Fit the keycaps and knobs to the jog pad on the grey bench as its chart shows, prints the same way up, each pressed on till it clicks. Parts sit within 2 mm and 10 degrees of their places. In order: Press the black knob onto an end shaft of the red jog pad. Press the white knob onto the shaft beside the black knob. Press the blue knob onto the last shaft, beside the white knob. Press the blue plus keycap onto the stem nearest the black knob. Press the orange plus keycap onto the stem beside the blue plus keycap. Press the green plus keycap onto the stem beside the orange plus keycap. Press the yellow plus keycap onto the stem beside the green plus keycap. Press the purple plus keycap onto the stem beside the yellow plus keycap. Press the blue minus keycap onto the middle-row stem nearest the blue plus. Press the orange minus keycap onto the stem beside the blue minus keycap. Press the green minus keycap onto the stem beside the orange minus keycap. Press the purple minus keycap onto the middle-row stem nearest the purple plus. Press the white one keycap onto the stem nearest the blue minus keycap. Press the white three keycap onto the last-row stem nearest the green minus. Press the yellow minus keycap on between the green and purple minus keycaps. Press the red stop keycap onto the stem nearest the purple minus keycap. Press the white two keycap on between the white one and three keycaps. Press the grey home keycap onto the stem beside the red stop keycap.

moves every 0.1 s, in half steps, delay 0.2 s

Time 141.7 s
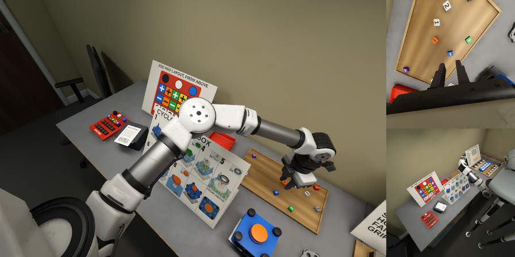C548 R590655322500600500513500401025e502576330

R500558500500502500500
R498562500
R498562498
R498558498500502500500
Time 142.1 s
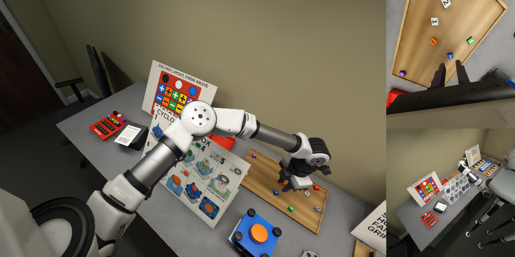C548 R590664323500600500511500401025e504582331

R500548500
R502534500
R502520500
R500510500
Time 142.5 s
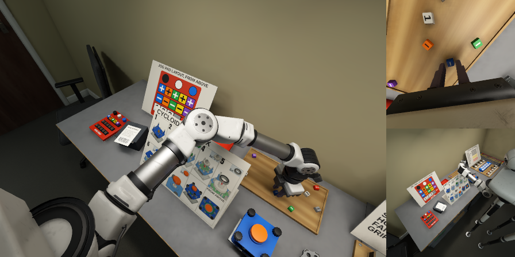C548 R590675322500600500510500401025e505587331

hold
hold
hold
R500500500500500500484
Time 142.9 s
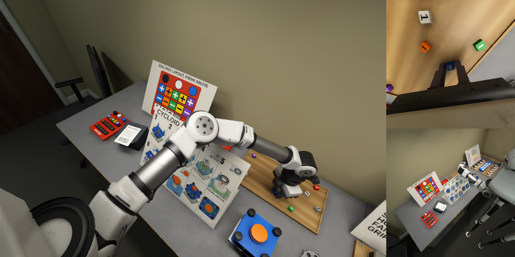C548 R590677322500600500510500401025e505588331

hold
hold
hold
hold
hold
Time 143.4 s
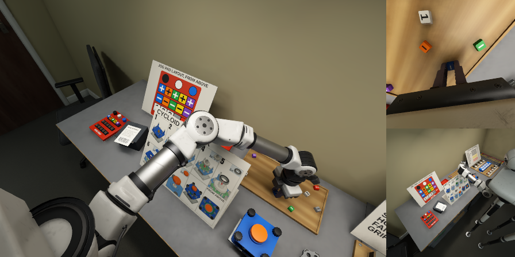C548 R590677322500600500510500401017e505588331

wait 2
R500474502
R496446506
R476420526500498498500
R452412546500494500500
R432416569500488500500e425436532
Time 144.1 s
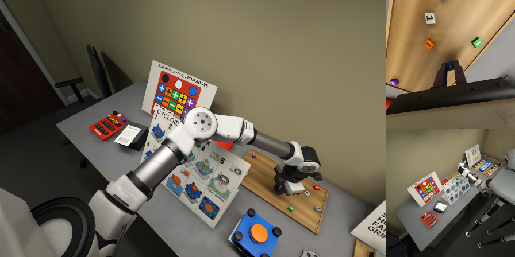C548 R588667324501600500511500401017e502582332

R422430578498486500500e415452537
R415440584498482502500e404476543
R411448583500478502500e404498545
R411454585500476502500e405496535
